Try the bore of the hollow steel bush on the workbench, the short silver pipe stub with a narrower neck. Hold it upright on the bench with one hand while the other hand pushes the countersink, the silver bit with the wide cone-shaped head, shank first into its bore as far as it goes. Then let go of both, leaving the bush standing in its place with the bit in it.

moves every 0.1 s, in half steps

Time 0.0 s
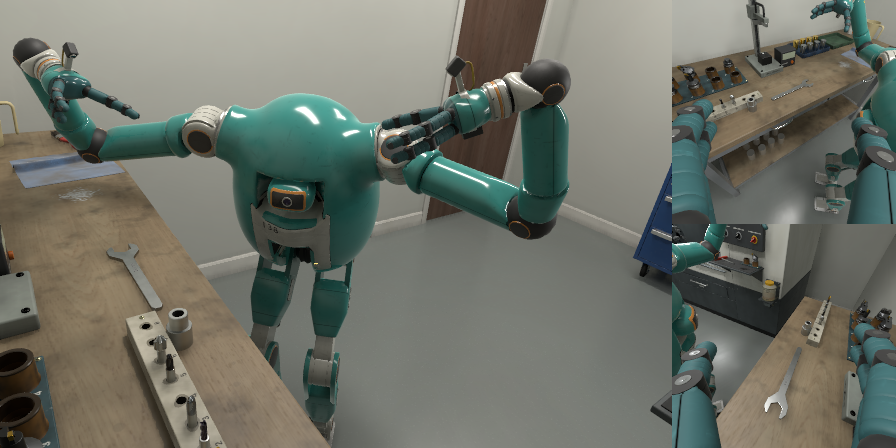C527 R390562480577531444447481417126t500425646i512574647m488574647e350606554 L527550432409541502502500600126t500575645i512426647m488426647e603593458

Rt500501500i500499500m500499500 Lt500499500i500501500m500501500
R507508489t500509500i500491500m500491500 L492508497500498500500t500491500i500509500m500509500
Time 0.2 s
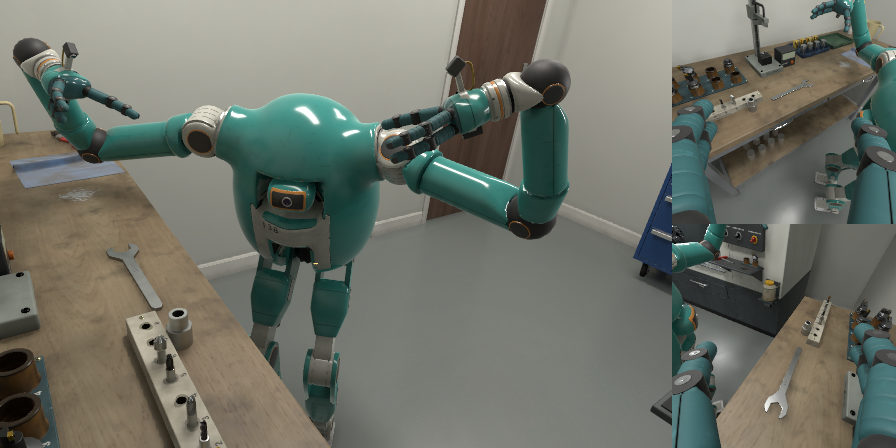C527 R390562479577531444447481417126t500426646i512573647m488573647e350606554 L526550432409541502502500600126t500574646i512427647m488427647e603593458

R515518474t500512500i500488500m500488500 L477520493500494498500t500488500i500512500m500512500
R525530458500502502500t500511500i500489500m500489500 L462534489502490498500t500489500i500511500m500511500
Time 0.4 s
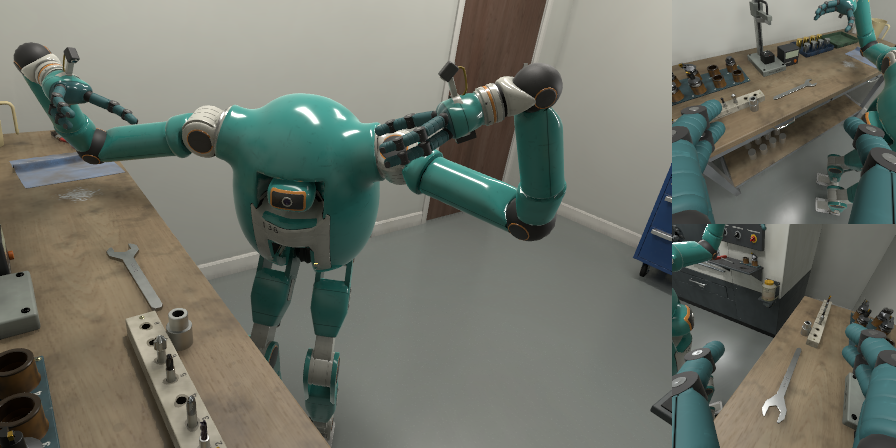C527 R392565476577532444447481417112t500435646i512564647m488564647e350606554 L523553431409542499499500600113t500565646i512436647m488436647e603594458

R531538445t500508499i500490499m500490499 L452544486502486498500t500492500i500511500m500511500
R538546434503502504500t500507500i500489500m500489500 L443552483502482498500t500493500i500511500m500511500
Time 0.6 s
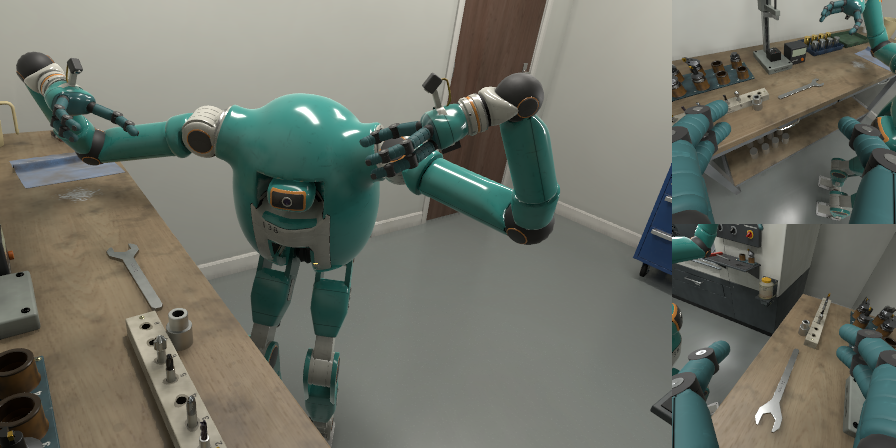C527 R396570469576533444447481417101t500439646i512558647m488558647e349607553 L518559430410543494494499600102t500561646i512442647m488442647e603596458

R541550428503502504500t500506500i500489500m500489500e494482485 L437556480501482496500t500494500i500511500m500511500
R543552426t500506500i500488500m500488500e494476483 L435558478501482496500t500494500i500511500m500511500
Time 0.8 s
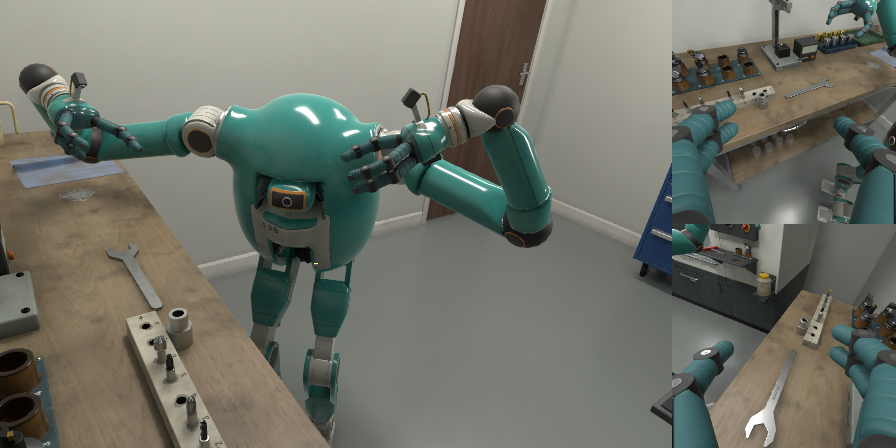C527 R400575461575534444447481417091t500443646i512551647m488551647e349605551 L511565427411545489487499599092t500557646i512448647m488448647e603598458

R544554423501504504500t500507500i500489500m500489500e492472473 L433560479500480498500t500494500i500511500m500511500
R544550421503506506500t500508500i500489500m500489500e490460467 L433560481500480498500t500493500i500511500m500511500
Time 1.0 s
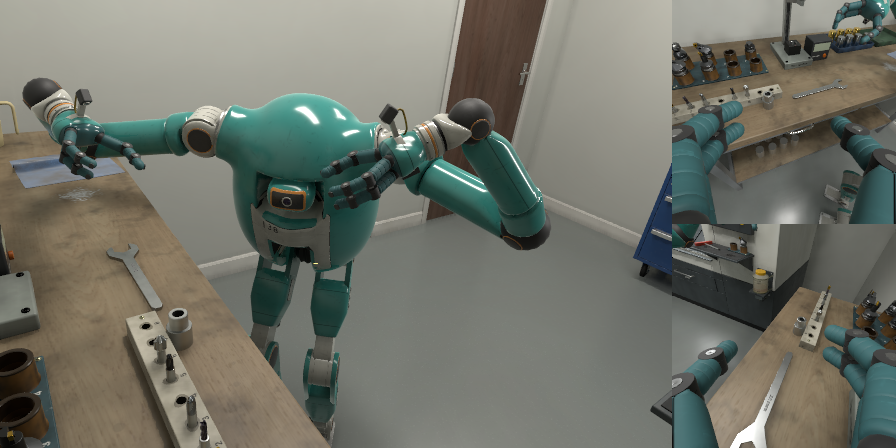C527 R404580455574535443446481418083t500446646i512546647m488546647e348602548 L505570425412545484482499598084t500554646i512453647m488453647e602599458

R546548421505506505500t500508500i500488500m500488500e489442463 L433560481501480496500t500492500i500511500m500511500
R543538428505506507500t500509500i500488500m500488500 L441552482501482496500t500491500i500505500m500505500
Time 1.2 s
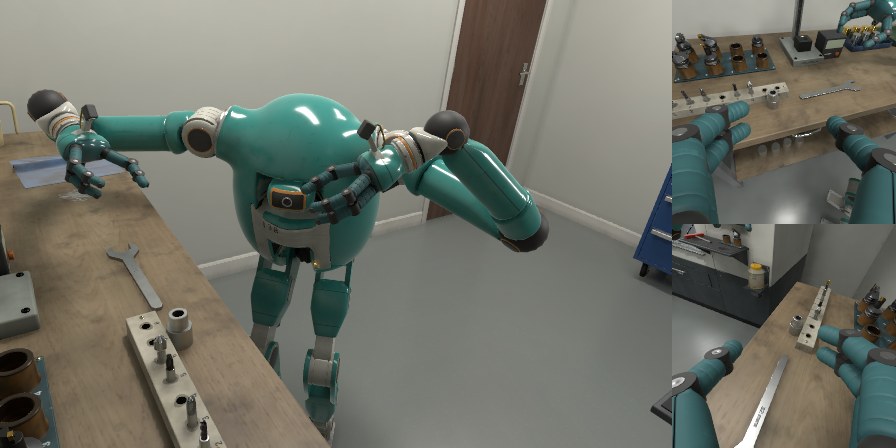C527 R410586444572539443445482419069t500452646i512538647m488538647e347596544 L496578423415547477473499596071t500549646i512461647m488461647e600599456

R538530438503508510500t500509500i500488500m500488500 L448546485500484498500t500491500i500504500m500504500
R533524447503508510500t500509500i500488500m500488500 L456540486500486498500t500491500i500502500m500502500
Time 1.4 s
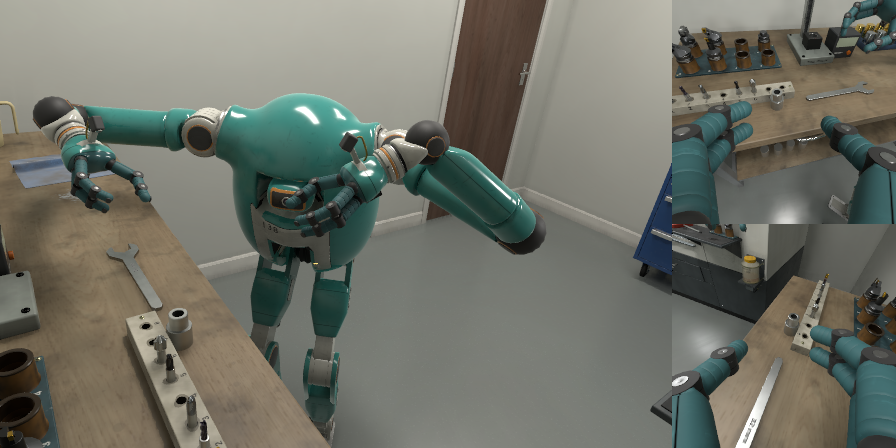C527 R414589438569543441444480420056t500457646i512531647m488531647e346587539 L491583421417548473468499595064t500543646i512462647m488462647e598599454

R532522449505508509500t500510500i500488500m500488500e502446451 L458536487500488498500t500502500i500501500m500501500
R528516452505508509500t500512500i500494500m500494500e502476441 L462534489502488498500t500494499i500508499m500508499
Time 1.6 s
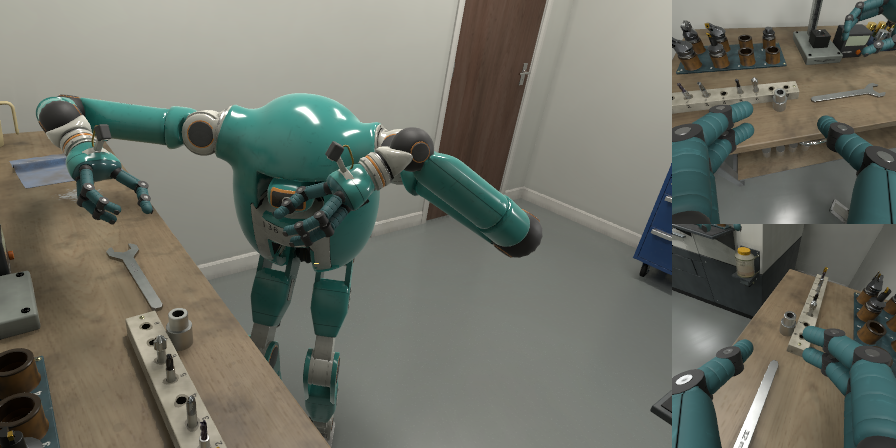C527 R417592432566546441442480421044t500463646i512524647m488524647e346581534 L487587420418549469464499593063t500542646i512463647m488463647e596600452

R528510454505508509500t500512500i500495500m500495500e506502437 L464532491502490500500t500497500i500501500m500501500e488506487
R528510456505508509500t500513500e507520430 L466530490500490498500t500491499i500506499m500506499e471518482
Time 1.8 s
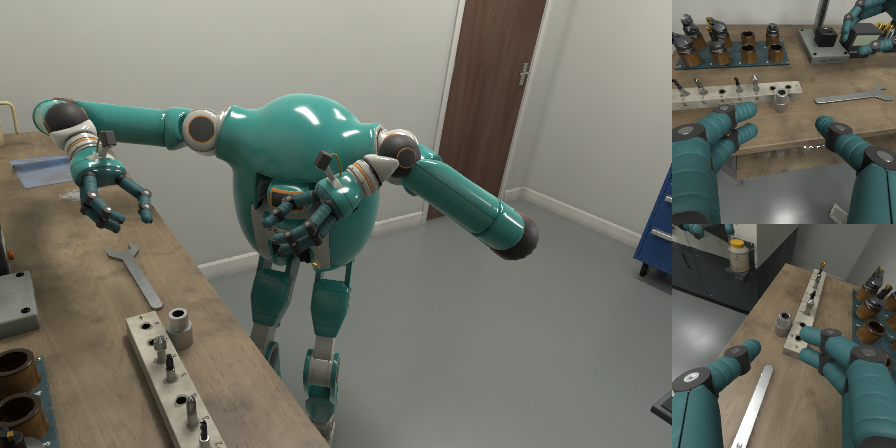C527 R420593427562550440441480422034t500471646i512522647m488522647e347581527 L483590418420549466461499592055t500539646i512466647m488466647e594601450

R538510449508510513500t500504499i500495499m500495499e516536407 L460536487500488498500t500498500i500497500m500497500
R547514431511516519500t500513495i500488496m500488496e532542375 L445550483502484498500
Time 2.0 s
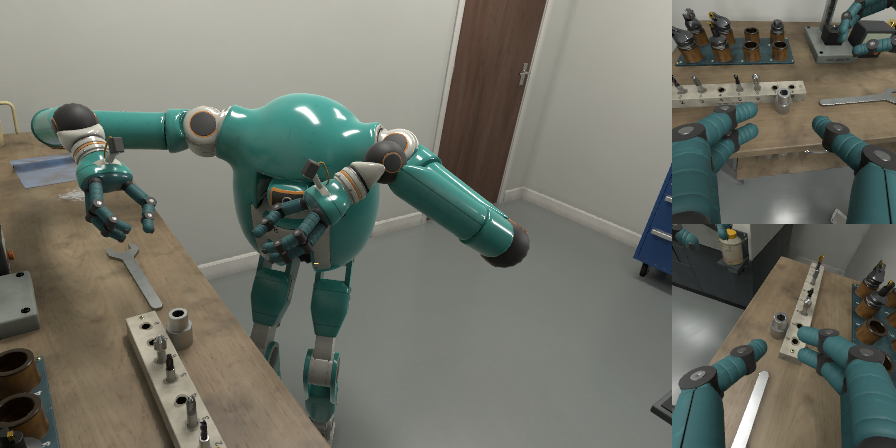C527 R424595421557555439439480424028t500475645i512520646m488520646e348585518 L478595417422550463456499590053t500536645i512467646m488467646e589604448

R556512418511518523500t500505499i500497499m500497499 L437556480501482496500
R558512418513518524500t500512497i500494498m500494498 L437558480501482496500
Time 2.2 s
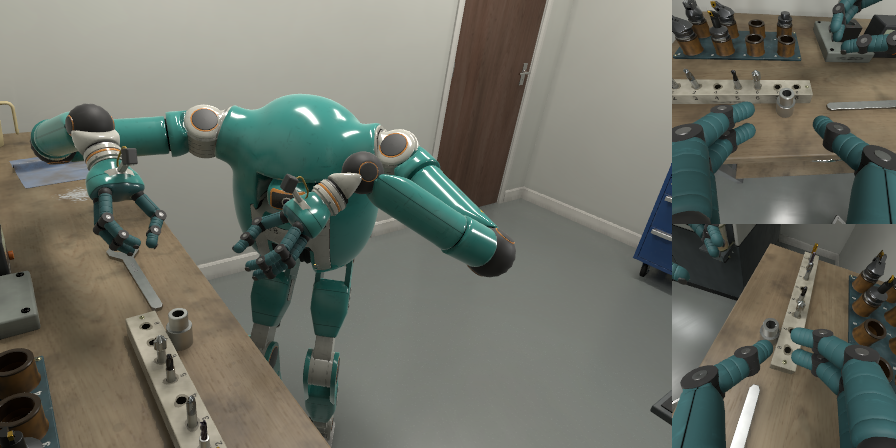C527 R430597412548563439436478427017t500481643i512515645m488515645e353588502 L471601415425551458451499587056t500537646i512464646m488464646e582607444

R553508426511518525500t500497502i500504502m500504502 L443550483500482498500
R544508438509516521500i500506502m500506502 L452546486500484498500
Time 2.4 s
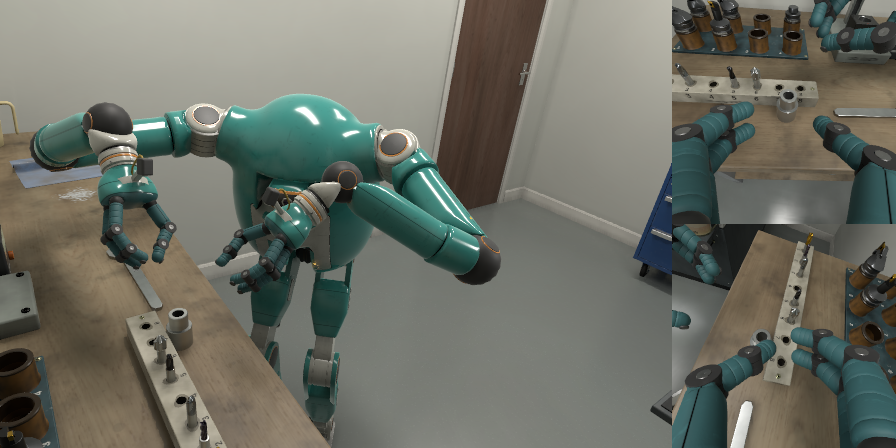C527 R435598405539569439433476430016t500482644i512515645m488515645e361587489 L465606413428552453445500584056t500537646i512464646m488464646e575610442

R536508449508512515500i500506502m500506502 L458538489502488498500
R525508460506510511500t500498501 L469528492502492498500
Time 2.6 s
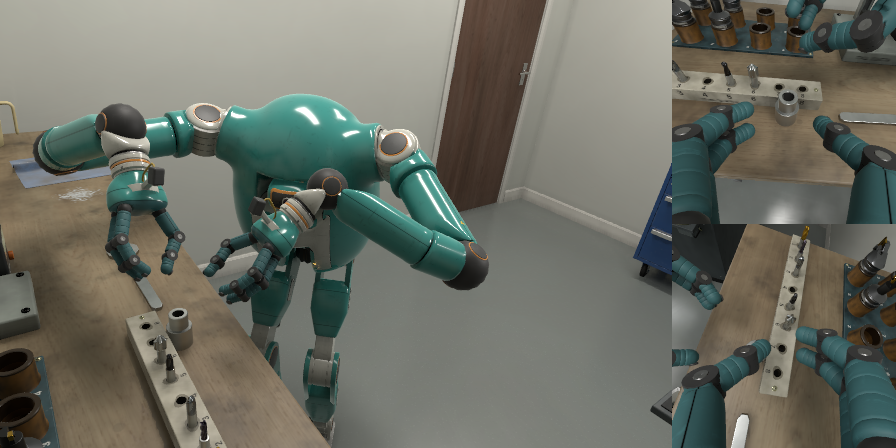C527 R438599399533573440432475432024t500479645i512520647m488520647e367586481 L461610411431553451442499581056t500537646i512464646m488464646e569613440

R517504474503506508500 L479518497500494498500
hold
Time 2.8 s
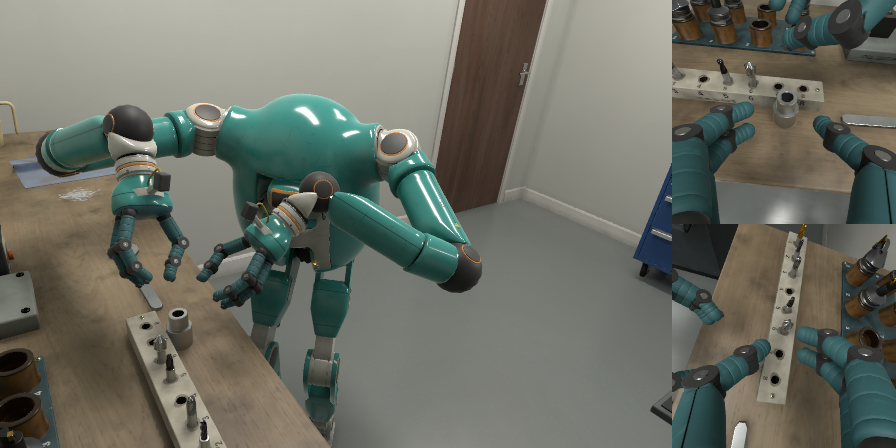C527 R440599397530574440431474433024t500479645i512520647m488520647e371585477 L460612411432553449440500580056t500537646i512464646m488464646e566614440

hold
L500500500
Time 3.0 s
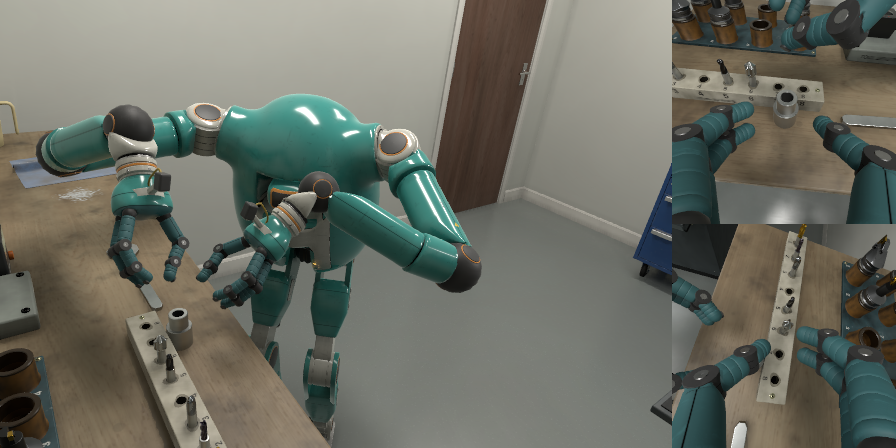C527 R440599397530574440431474433024t500479645i512520647m488520647e371585477 L460612411432553449440500580056t500537646i512464646m488464646e566614440

hold
R503508494 L496506497
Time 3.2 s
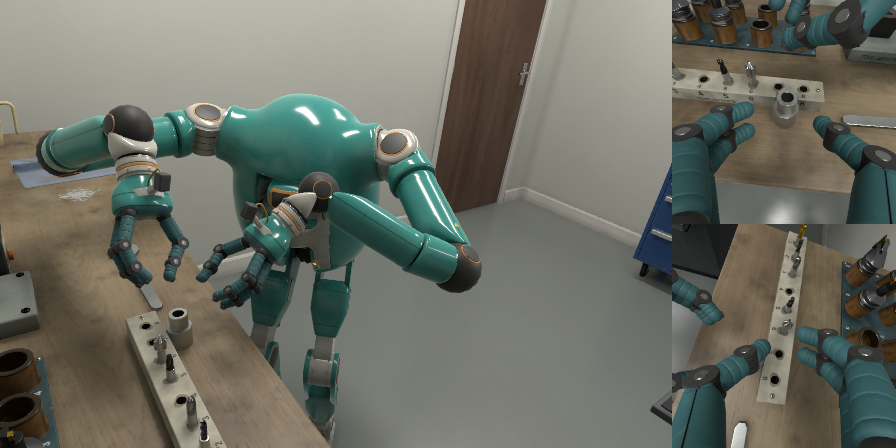C527 R440599397530574440431474433024t500479645i512520647m488520647e371585477 L459612411432553449440500580056t500537646i512464646m488464646e566614440

R504518485 L489518495
R507530477 L483532490
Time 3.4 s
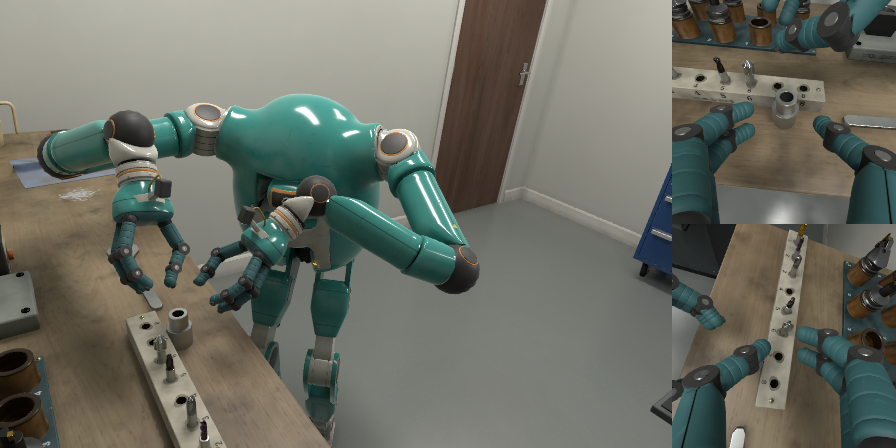C527 R440602395530574440431474432024t500479645i512520647m488520647e371586476 L458614410432553449440500580056t500537646i512464646m488464646e565615440

R510538468 L474542487
R511544464 L469546482
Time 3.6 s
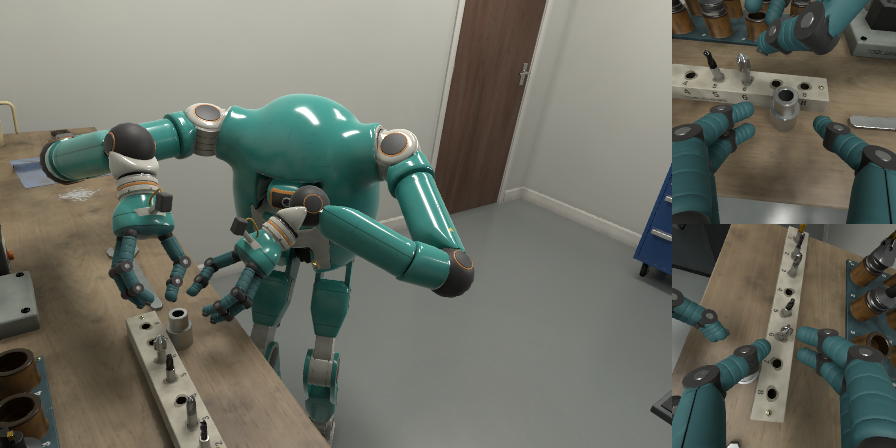C527 R442606391530574440431474432024t500479645i512520647m488520647e373588475 L455619409432553450440500580056t500537646i512464646m488464646e563618441

R513546464 L467546480
R514542468 L469538480
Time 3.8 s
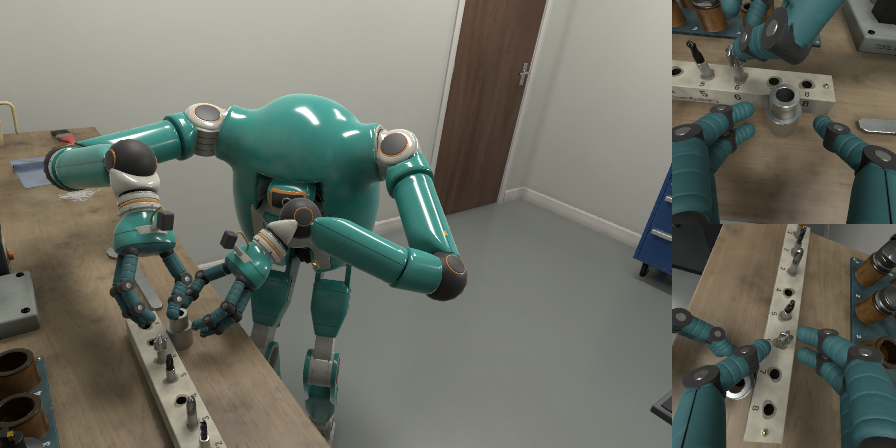C527 R443611388530574440431474432024t500479645i512520647m488520647e375590473 L451624406432553450440500580056t500537646i512464646m488464646e561620441

R513534474 L473530481
R510528481 L478522485
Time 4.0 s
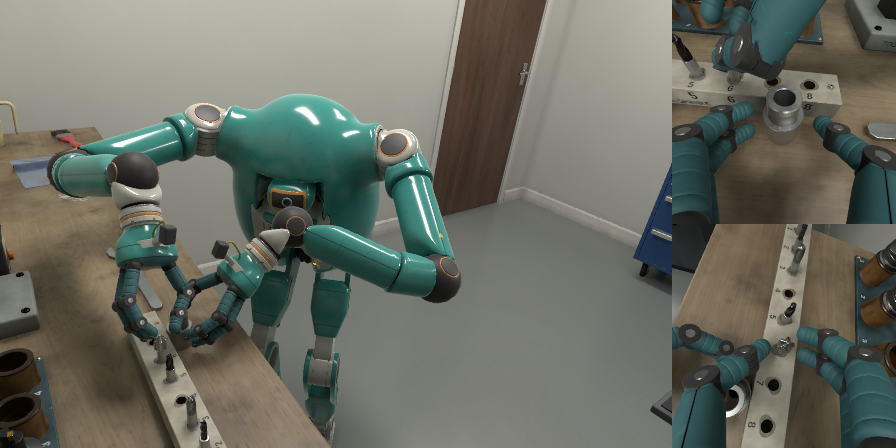C527 R444615385530574440431474433024t500479645i512520647m488520647e377592472 L449627404432553449440500580056t500537646i512464646m488464646e558622441

R506520487 L484514488
R503512492 L489508493
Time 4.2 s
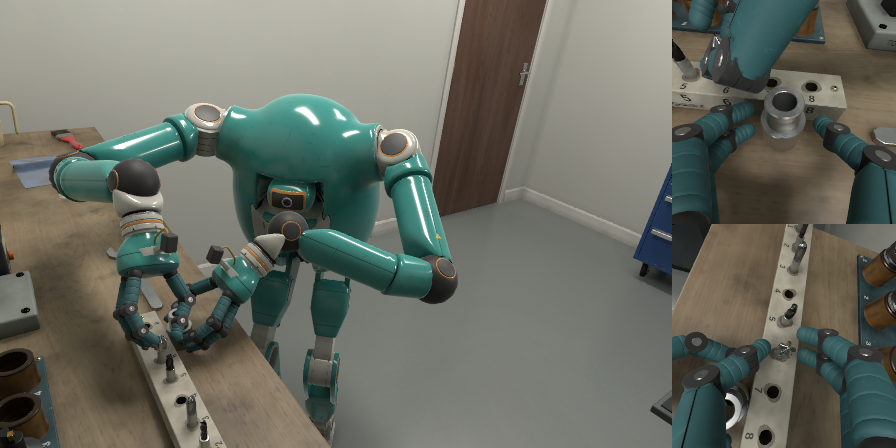C527 R445617384530574440431474433024t500479645i512520647m488520647e379593471 L447628403432553449440500580056t500537646i512464646m488464646e557622441

hold
L500500500
hold
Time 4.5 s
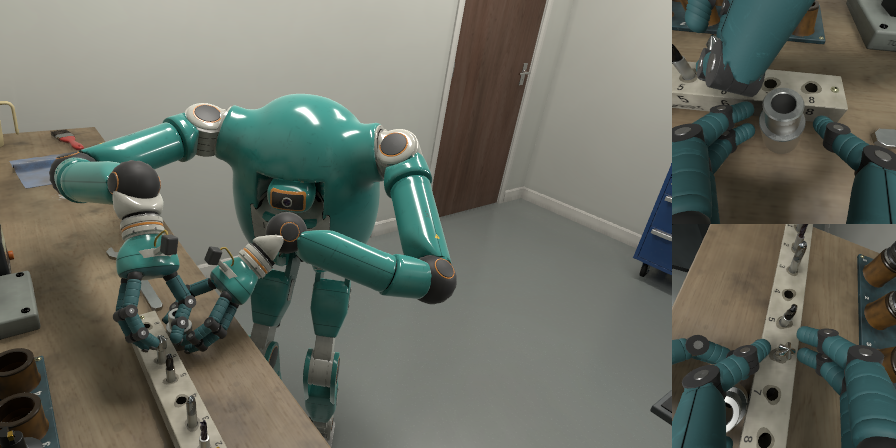C527 R445617383530574440431474433024t500479645i512520647m488520647e379594471 L447628403432553449440500580056t500537646i512464646m488464646e556623441

hold
Rt500505500i500495500m500495500 Lt500491500i500508500m500508500
Lt500488500i500512500m500512500
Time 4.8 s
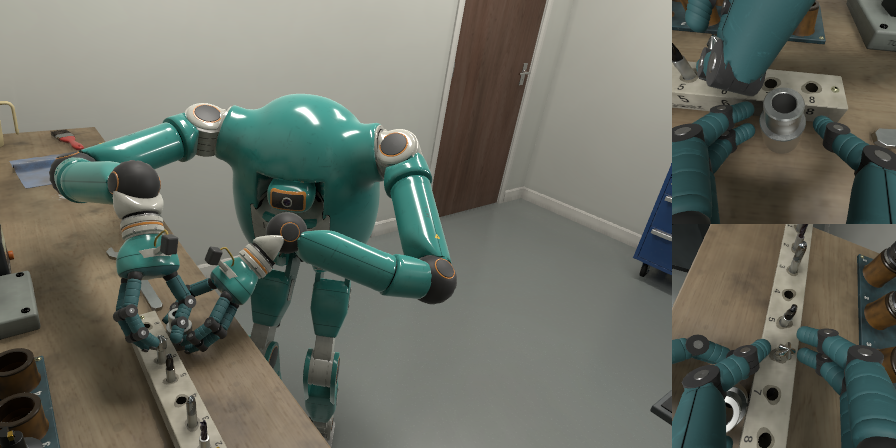C527 R445617383530574440431474433024t500479645i512520647m488520647e379594471 L447628403432553449440500580056t500537646i512464646m488464646e556623441

Ri500494500m500494500 Lt500488500i500512500m500512500
Rt500505500i500494500m500494500 Lt500497500i500502500m500502500
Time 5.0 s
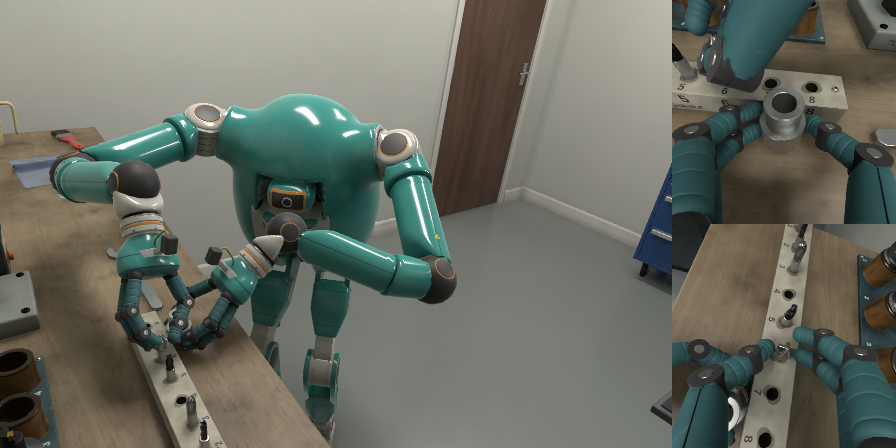C527 R445617383530574440431474433016t500483645i512516647m488516647e379594471 L447628403432553449440500580037t500527646i512473647m488473647e556623441

Rt500505500i500494500m500494500 Lt500496498i500502499m500503499
Rt500501500i500499500m500498500 Lt500492497i500505498m500506498
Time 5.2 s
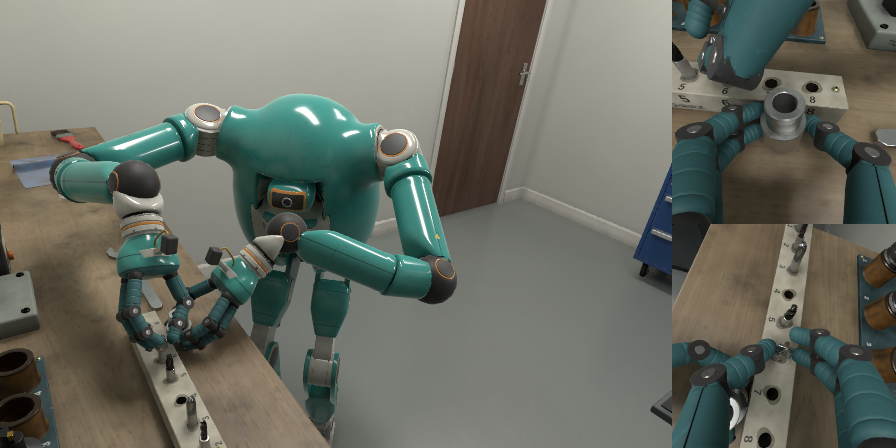C527 R445617383530574440431474433013t500484646i512513647m488515647e379594471 L447628403432553449440500580037t500527646i512474647m488472647e556623441

R500502500t500503498i500498498m500495497 Lt500490497i500507498m500508498
Rt500507496i500496497m500492496 L500500500t500490497i500508498m500509498
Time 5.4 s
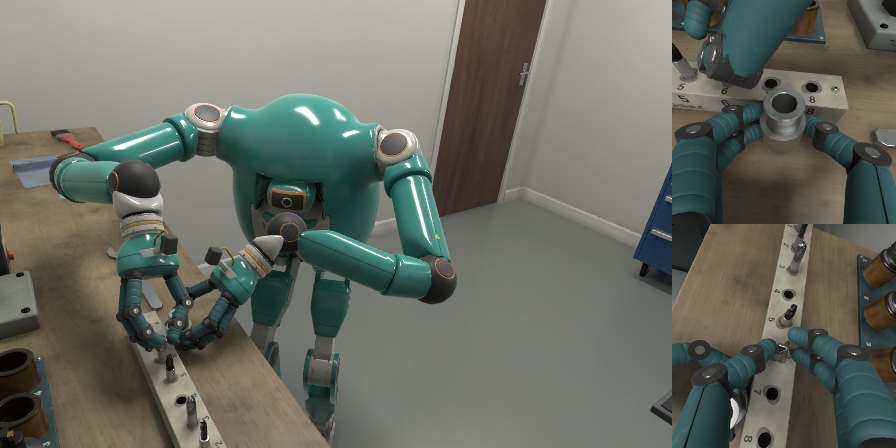C527 R445617383530574440431474433011t500484646i512512647m488514647e379594471 L447628403432553449440500580034t500525645i512475646m488473646e556623441

Rt500510496i500494497m500491496 Li500507499m500509498
hold
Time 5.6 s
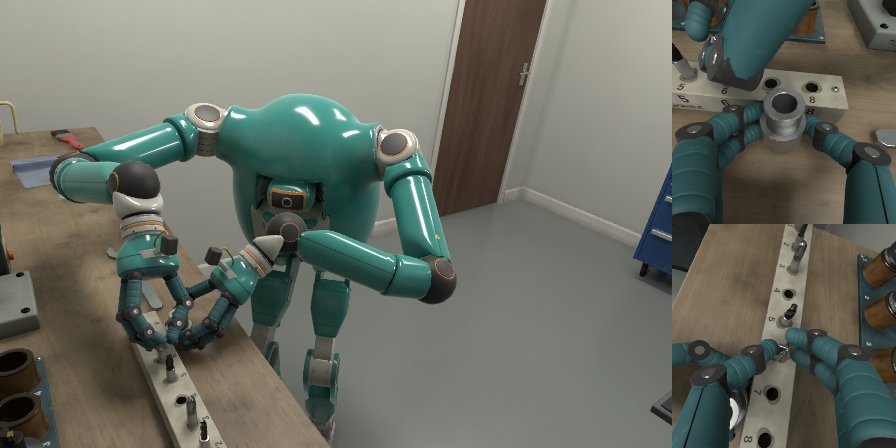C527 R445617383530574440431474433008t500486645i512508644m488514647e379594471 L447628403432553449440500580033t500525645i512475646m488473646e556623441

R500494500m500490496
R500484500i500498500m500489496
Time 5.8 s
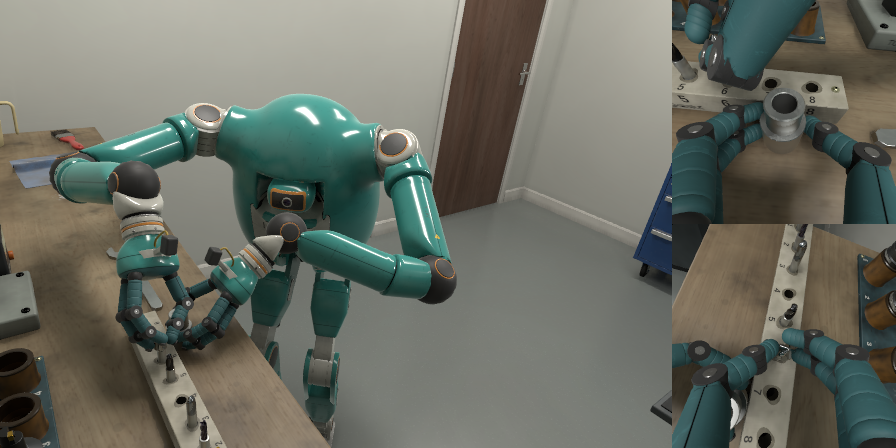C527 R445617383530574440431474433007t500487645i512506644m488515647e379594471 L447628403432553449440500580033t500525645i512475646m488473646e556623441

R500468500
R500456500
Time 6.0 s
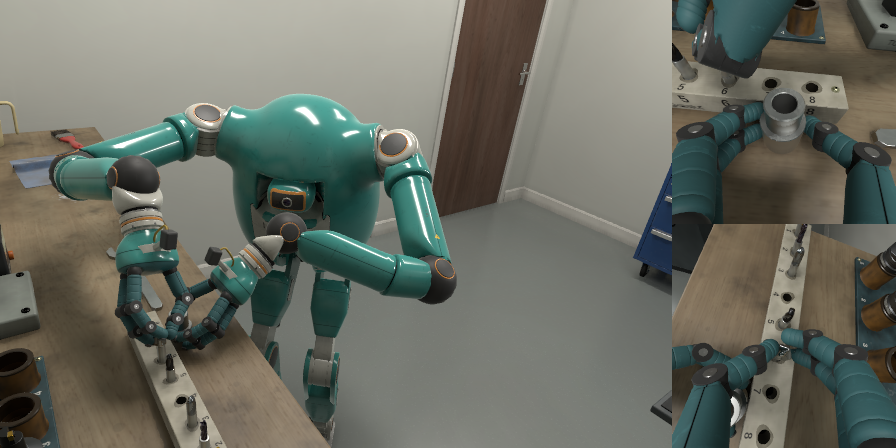C527 R445614383530574440431474433006t500487645i512505644m488515647e379592470 L447628403432553449440500580033t500525645i512475646m488474646e556623441

R501440504
R500430514500496500500
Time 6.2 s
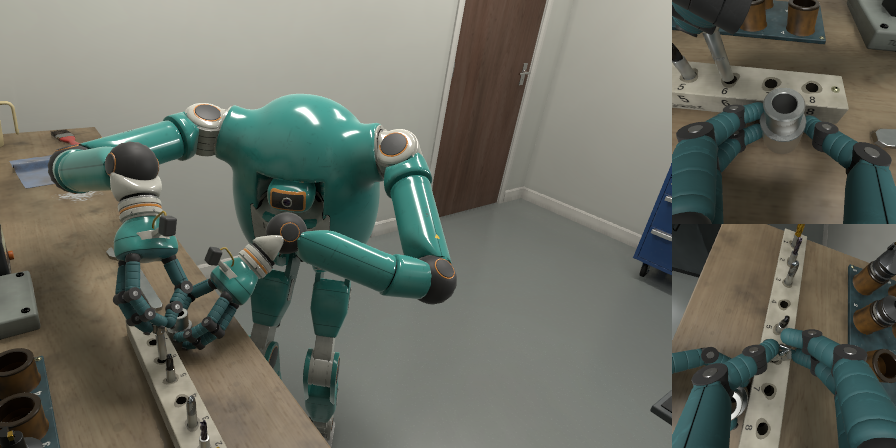C527 R445609383530574440431474433006t500487645i512505644m488515647e379589470 L447628403432553449440500580033t500525645i512475646m488474646e556623441

R500436530500490500500
R501458552502480502500
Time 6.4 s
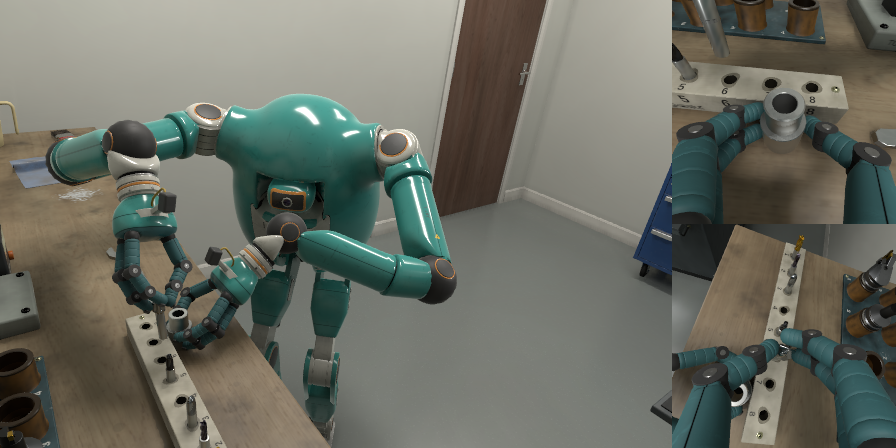C527 R445600387532574441433474430006t500487645i512505644m488515647e378585470 L447628403432553449440500580033t500525645i512475646m488474646e556623441

R502482562502476500500
R500500559500478500500
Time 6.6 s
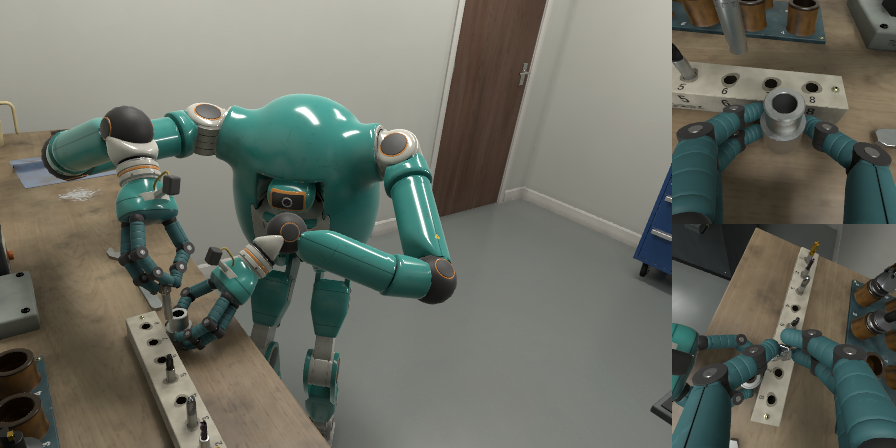C527 R445598394537574445440474424006t500487645i512505644m488515647e375585473 L447628403432553449440500580033t500525645i512475646m488474646e556623441

R500508548500484500500
R501510536502488500500
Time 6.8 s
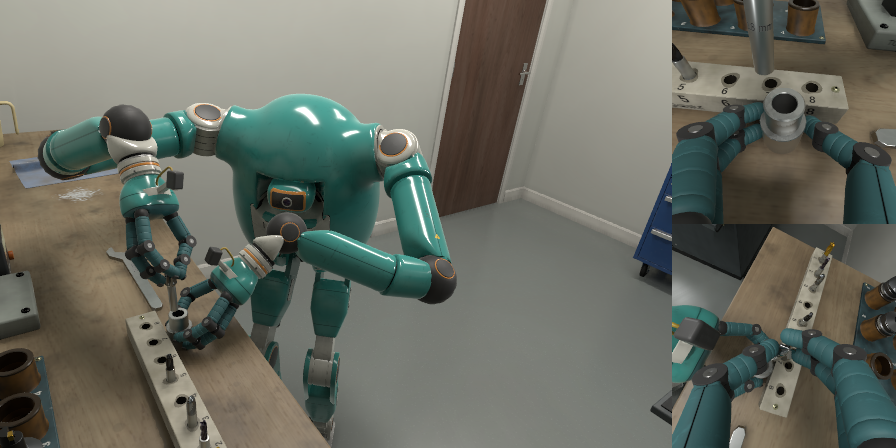C527 R446599399541574447445473421006t500487645i512505644m488515647e372586476 L447628403432553449440500580033t500525645i512475646m488474646e556623441

R503506522502492500500
R501504510
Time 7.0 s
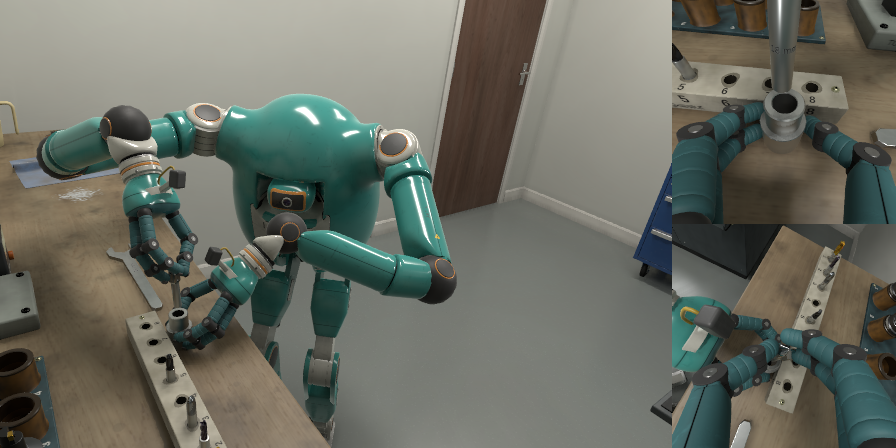C527 R446599402542574448447474419006t500487645i512505644m488515647e371586477 L447628403432553449440500580033t500525645i512475646m488474646e556623441

hold
hold
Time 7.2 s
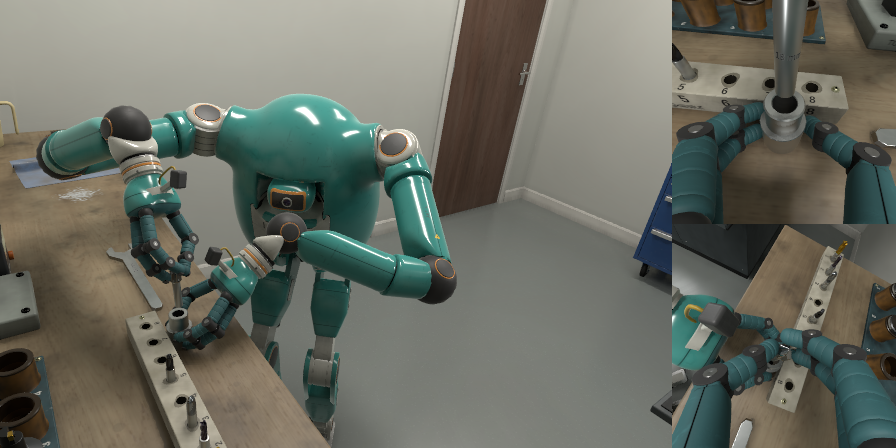C527 R446600402543575449448474419006t500487645i512505644m488515647e371586477 L447628403432553449440500580033t500525645i512475646m488474646e556623441

hold
R500506498497500504500
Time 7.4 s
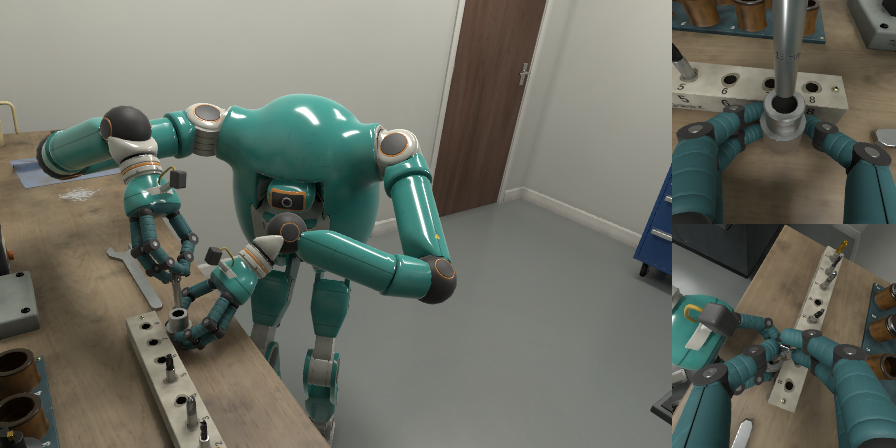C527 R446600402543575449448474419006t500487645i512505644m488515647e371586477 L447628403432553449440500580033t500525645i512475646m488474646e556623441

R498512498493500509500
R500514500495500509500i500499500m500488496
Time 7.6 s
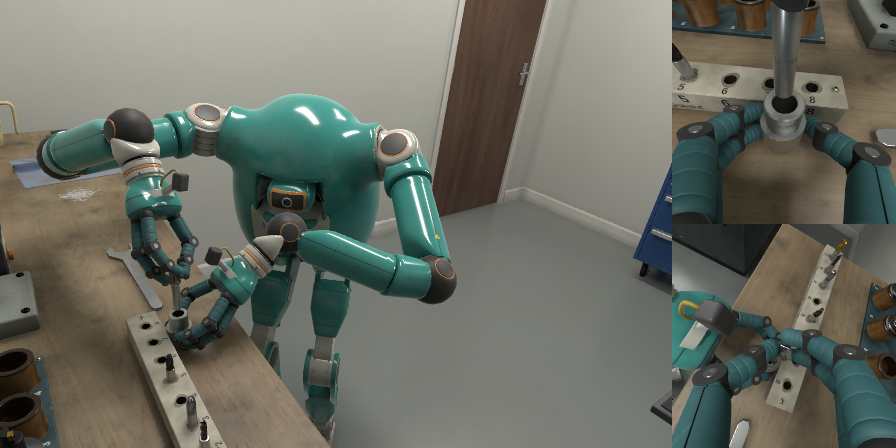C527 R446601402540575447449471419006t500487645i512505644m488515647e371586477 L447628403432553449440500580033t500525645i512475646m488474646e556623441

R500514500
R500520500
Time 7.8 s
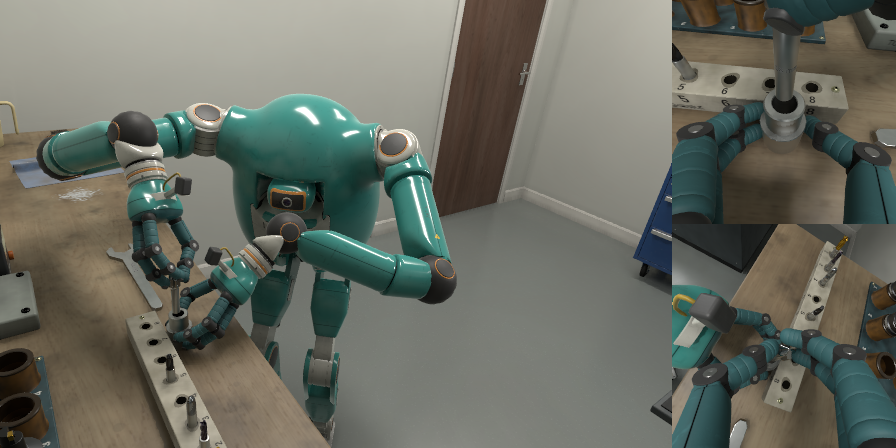C527 R446603402539575446449469420006t500487645i512505644m488515647e371587477 L447628403432553449440500580033t500525645i512475646m488474646e556623441

R500526500
R500532500
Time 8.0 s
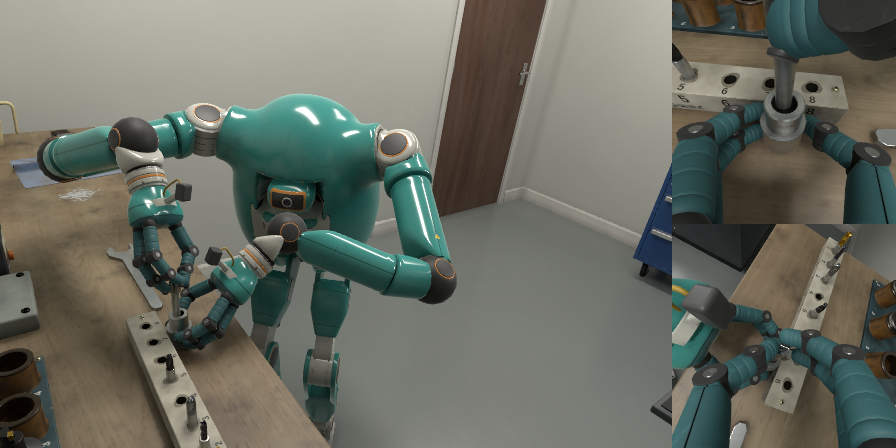C527 R446605402539575446449469420005t500487645i512504644m488515647e370588478 L447628403432553449440500580033t500525645i512475646m488474646e556623441

R500536500
R500534500
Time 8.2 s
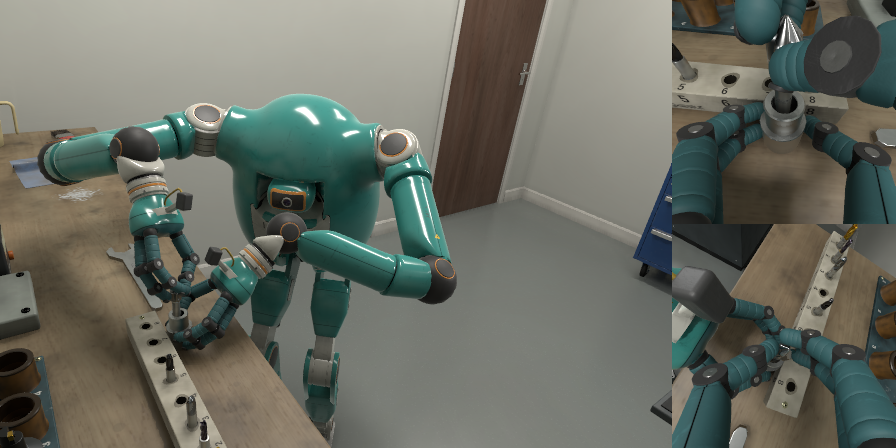C527 R446608402539575447449469420005t500487645i512504644m488515647e370590478 L447628403432553449440500580033t500525645i512475646m488474646e556623441

R500530502
R498534502502500500500m500486495
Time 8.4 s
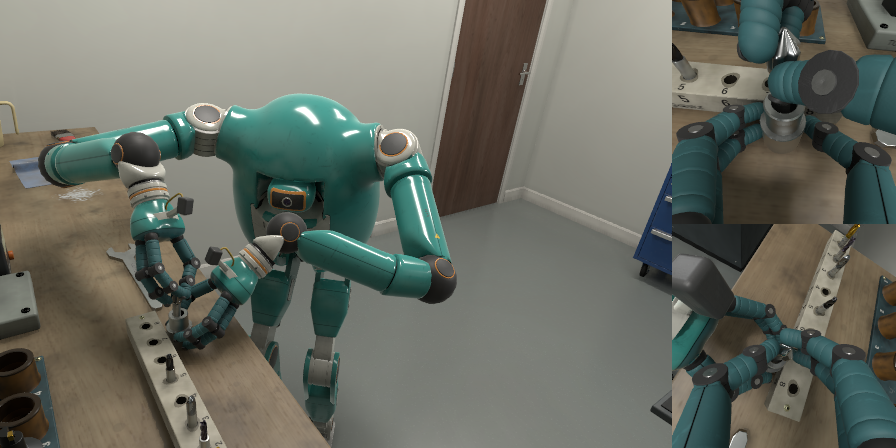C527 R446611402539574446449468420005t500488644i512504644m488515647e370591479 L447628403432553449440500580033t500525645i512475646m488474646e556623441

R498534500i500499500m500488496
R498536498t500508497
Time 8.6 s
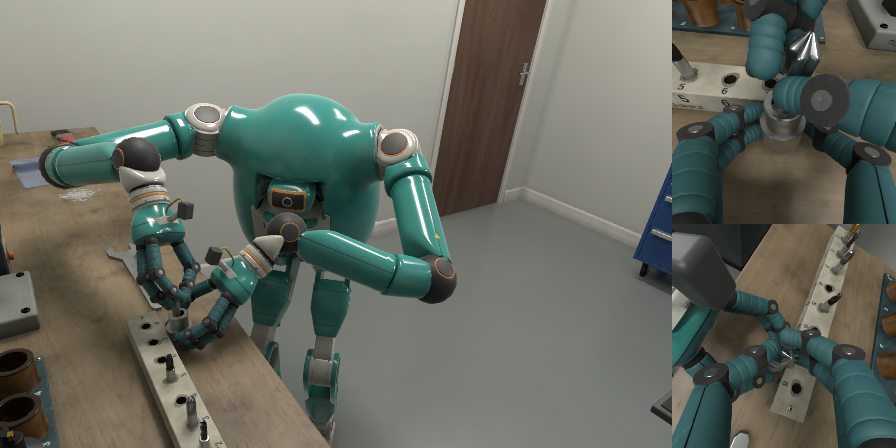C527 R446614402539575446449469420000t500491643i512504644m488510645e369593479 L447628403432553449440500580033t500525645i512475646m488473646e556623441

R500514498t500507498m500495499
R498508500m500495499
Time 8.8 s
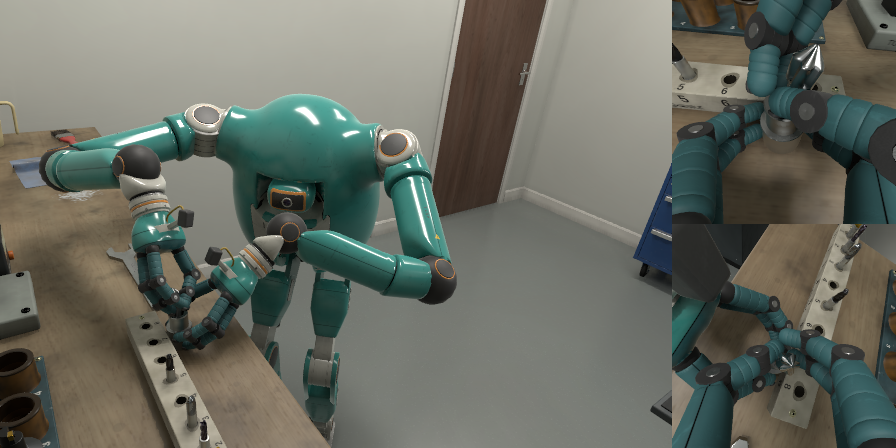C527 R446616402539575446449469420000t500492643i512504644m488509645e369594479 L447628403432553449440500580033t500525645i512475646m488474646e556623441

Ri500499499m500494498
Ri500498500m500493498
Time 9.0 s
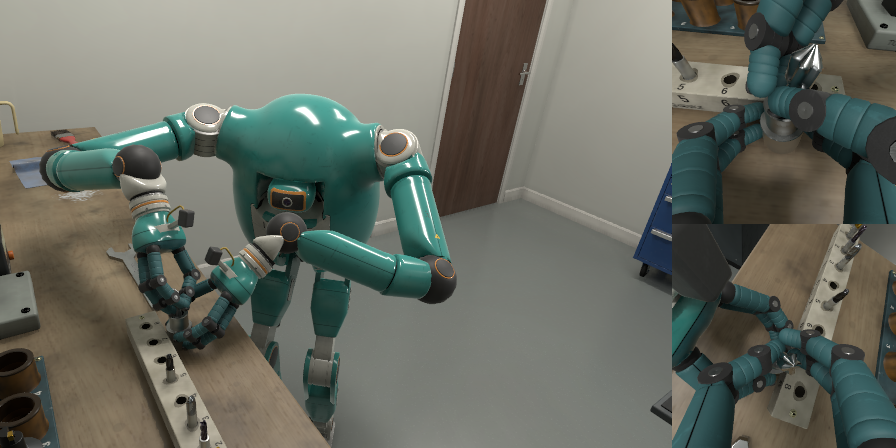C527 R446616402539575446449469420000t500493643i512504644m488510646e369594479 L447628403432553449440500580033t500525645i512475646m488474646e556623441

Rt500504498i500499500
Rt500503499m500495499
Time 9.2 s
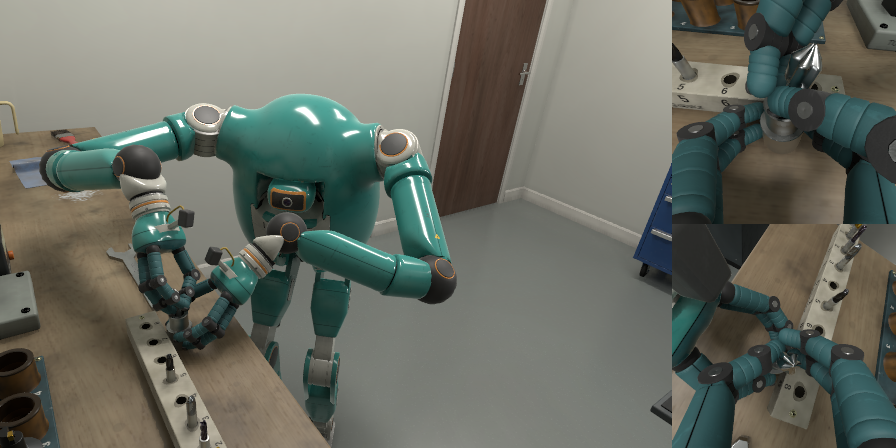C527 R446616402539575446449469420000t500493643i512503644m488510646e369594479 L447628403432553449440500580033t500525645i512475646m488474646e556623441

R496504501t500501500m500498500
R496500501t500499500i500501500m500501500
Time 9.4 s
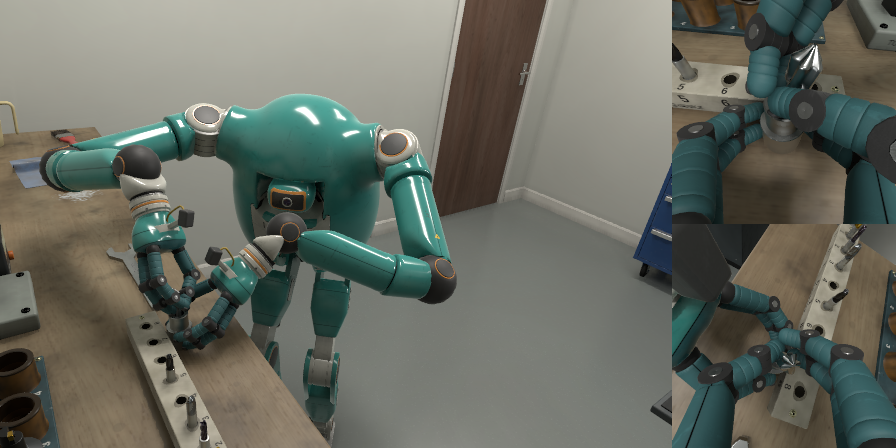C527 R446616402539575446449469420000t500492644i512503644m488510646e369594479 L447628403432553449440500580033t500525645i512475646m488474646e556623441

R496494501t500498500i500503500m500502500
R496488499t500497500i500504500m500503500
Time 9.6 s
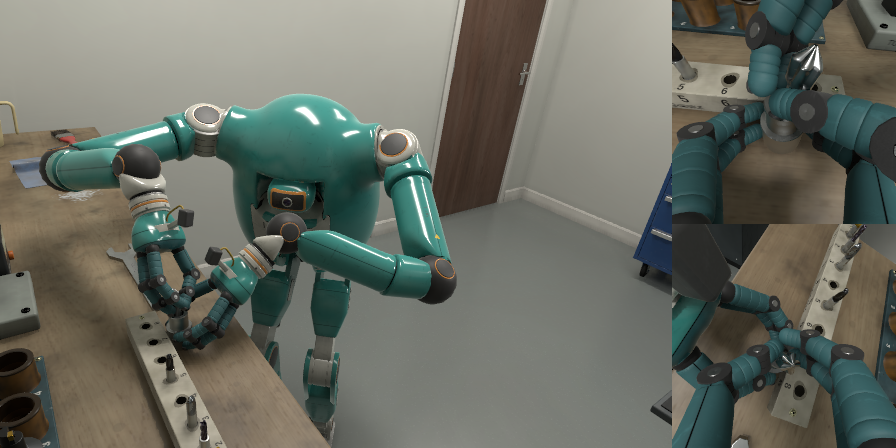C527 R446615402539575447449469420000t500491644i512504644m488511646e369594479 L447628403432553449440500580033t500525645i512476646m488474646e556623441

R496478497t500496500i500505500m500504500
R493472493t500492500i500510501m500507500
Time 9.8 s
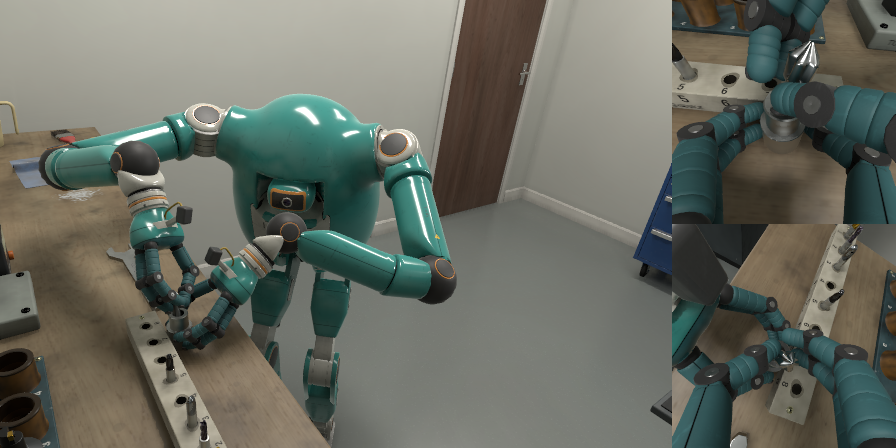C527 R445613401539575447449469420005t500488644i512507644m488513647e369593479 L447628403432553449440500580033t500525645i512475646m488474646e556623441

R488478485t500490501i500510502m500507500
R483494480i500509502
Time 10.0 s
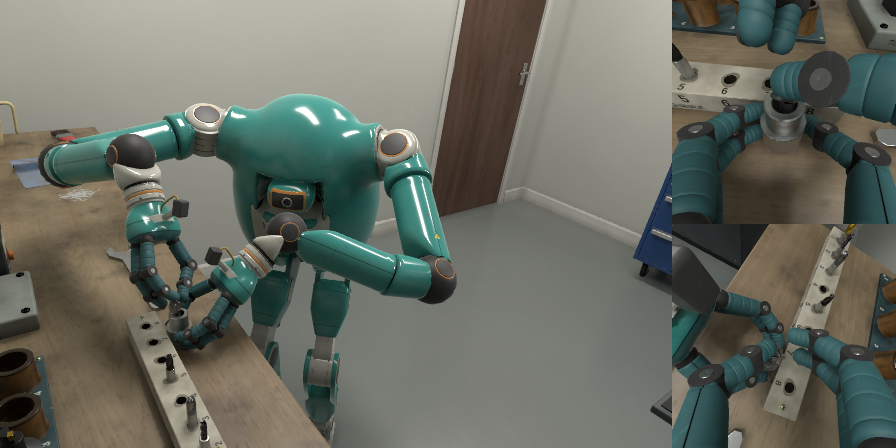C527 R444611400539575446449469420015t500483644i512513645m488517646e370591479 L447628403432553449440500580033t500525645i512475646m488474646e556623441

R488510485t500497501m500502500 Lt500491498i500507498
R495518495i500503501
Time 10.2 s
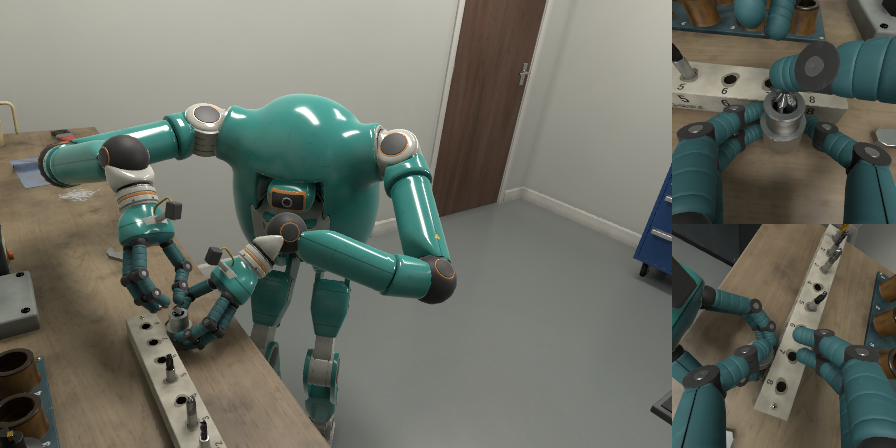C527 R443611398539575447449469420021t500479645i512516646m488519647e370592479 L447628403432553449440500580033t500525645i512475646m488474646e556623441

R500514500
Ri500502500
